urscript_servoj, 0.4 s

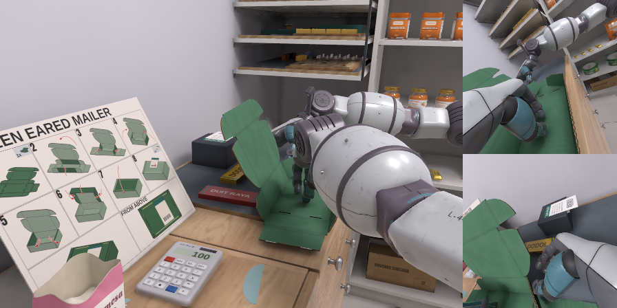R joints 44 33 -26 87 80 -60 34, 731 -120 54, -26 83 -49, 94 11 -31, 26, tips 20 35 153, 30 81 155, 5 81 154. L joints 52 44 -53 111 63 -44 -15, 613 27 40, 12 -23 -97, -44 86 -26, 11, tips 22 -43 153, 30 -74 155, 6 -74 154. Torso joints 512. Base. Camera 404 890 422, 41 -86 -31, -90 -43 1
servoj([0.7740, 0.5711, -0.4503, 1.5207, 1.3926, -1.0478, 0.6009]) # right
rq_move(200) # right
set_thumb([0.020, 0.035, 0.153]) # right
set_index([0.030, 0.081, 0.155]) # right
set_middle([0.005, 0.081, 0.154]) # right
servoj([0.9008, 0.7613, -0.9324, 1.9380, 1.1062, -0.7700, -0.2646]) # left
rq_move(232) # left
set_thumb([0.022, -0.043, 0.153]) # left
set_index([0.030, -0.074, 0.155]) # left
set_middle([0.006, -0.074, 0.154]) # left
set_torso([0.512])
set_base([0.000, 0.000, 0.0000])

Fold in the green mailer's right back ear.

servoj([0.8162, 0.5390, -0.4892, 1.4907, 1.3849, -1.1244, 0.7471]) # right
rq_move(197) # right
set_thumb([0.022, 0.034, 0.153]) # right
set_middle([0.005, 0.080, 0.154]) # right
servoj([0.8904, 0.7612, -0.9378, 1.9220, 1.1114, -0.7531, -0.2861]) # left
rq_move(181) # left
set_thumb([0.020, -0.019, 0.157]) # left
set_index([0.030, -0.075, 0.155]) # left
set_middle([0.006, -0.074, 0.155]) # left
set_torso([0.511])
